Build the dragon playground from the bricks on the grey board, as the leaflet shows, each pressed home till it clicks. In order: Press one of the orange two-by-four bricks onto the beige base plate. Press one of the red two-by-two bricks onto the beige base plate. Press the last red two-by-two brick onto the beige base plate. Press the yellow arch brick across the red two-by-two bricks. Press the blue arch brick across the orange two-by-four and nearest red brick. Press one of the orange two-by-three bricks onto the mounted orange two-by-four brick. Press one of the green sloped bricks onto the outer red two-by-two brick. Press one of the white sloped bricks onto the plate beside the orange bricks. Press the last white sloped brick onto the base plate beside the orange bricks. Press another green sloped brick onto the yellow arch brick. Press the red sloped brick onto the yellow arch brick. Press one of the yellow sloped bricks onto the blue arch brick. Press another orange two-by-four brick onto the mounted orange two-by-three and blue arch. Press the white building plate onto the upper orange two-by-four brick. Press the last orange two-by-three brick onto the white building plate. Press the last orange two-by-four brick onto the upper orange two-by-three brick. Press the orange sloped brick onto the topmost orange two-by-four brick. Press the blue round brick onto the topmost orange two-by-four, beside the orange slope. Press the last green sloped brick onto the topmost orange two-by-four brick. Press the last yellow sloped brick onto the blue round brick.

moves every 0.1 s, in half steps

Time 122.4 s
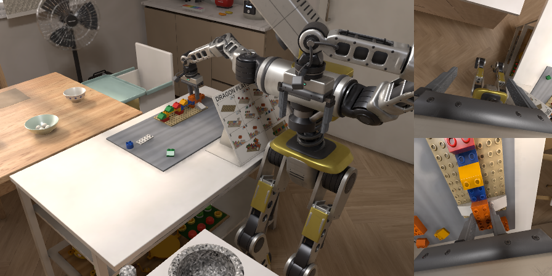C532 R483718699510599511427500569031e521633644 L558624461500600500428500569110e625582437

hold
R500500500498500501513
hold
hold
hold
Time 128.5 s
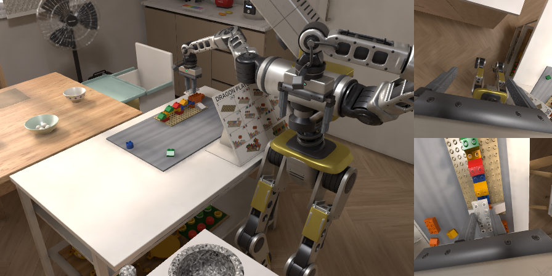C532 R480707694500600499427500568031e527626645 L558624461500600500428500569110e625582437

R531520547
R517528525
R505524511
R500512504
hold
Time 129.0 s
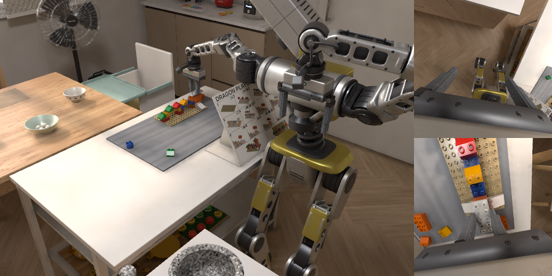C532 R484711699500600500427500569031e525633645 L558624461500600500428500569110e625582437

R500500500
hold
R500504500
R500508500
R500510500
R501506502
hold
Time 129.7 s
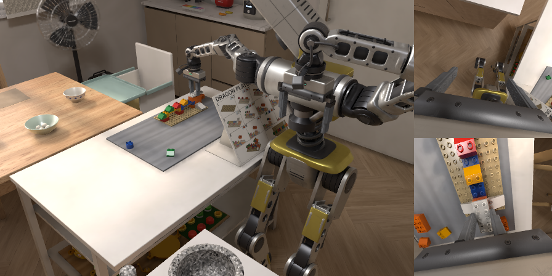C532 R484713699500600500427500569031e524634645 L558624461500600500428500569110e625582437

R496500502
R497500499
R500500496
R503502496
R500502500
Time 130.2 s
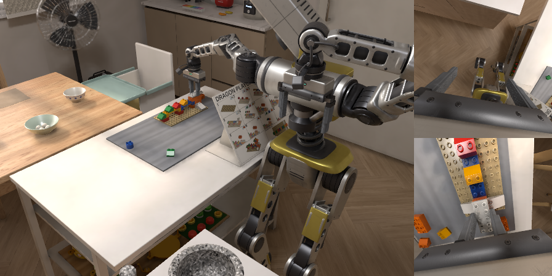C532 R483713699500600500427500569031e524633645 L558624461500600500428500569110e625582437

R501510502
R501522502
R500532500
R500538500
R500528500
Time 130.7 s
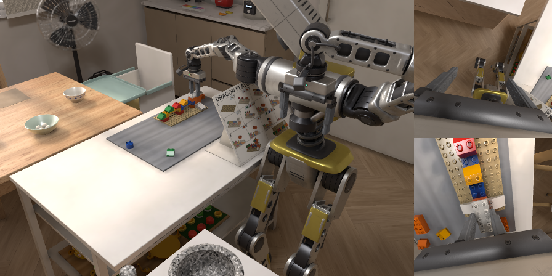C532 R483714699500600501427499569031e523635644 L559624460500600501428500569110e625582437

R500510500
R500500500
hold
hold
hold
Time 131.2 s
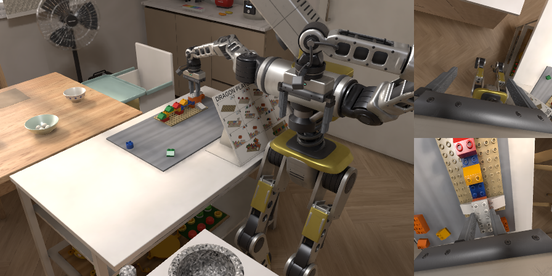C532 R483714699500600500427500569031e524634645 L558624461500600500428500569110e625582437

hold
R500500500500500500513
hold
hold
hold
R496486497
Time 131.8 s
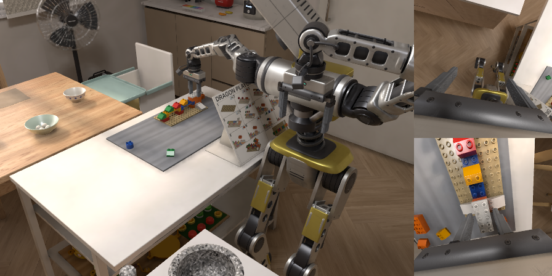C532 R484714699500600501427500569044e524634645 L558624461500600500428500569110e625582437

R488460493
R465450477500498500500
R429460459498494501500
R404482442500492500500e457490494
R395500437500490500500
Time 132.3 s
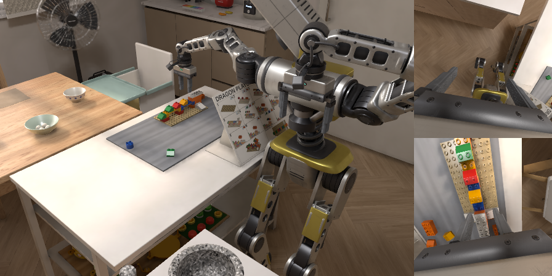C532 R470705691500600500425500566044e520627644 L558624461500600500428500569110e625582437

R401508441500490500500
R416508449500492500500
R434508459500494500500
R450506471
R470504483500498500500
